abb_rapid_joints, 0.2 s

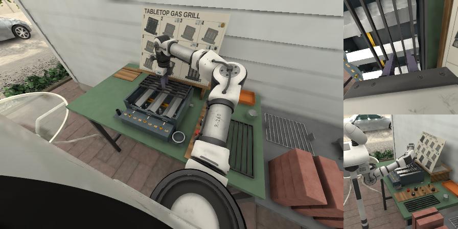R joints 6 107 -96 72 -72 89 -24, 771 312 1004, 1 0 -100, 100 -1 1, 30. Torso joints 639. Base. Head 24 50. Camera 241 31 1426, 59 26 -77, 41 -91 0
MoveAbsJ [5.9,107.0,-96.4,72.1,-72.2,89.2,-24.2], vmax, fine, tool0;
g_MoveTo 29.9;
Set_torso [638.9];
Set_base [0.0,0.0,0.0];
Set_head [23.9,50.0];

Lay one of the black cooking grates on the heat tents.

MoveAbsJ [6.0,107.2,-96.4,72.1,-72.1,89.6,-24.2], vmax, fine, tool0;
g_MoveTo 0.0;
Set_base [0.0,0.2,0.0];
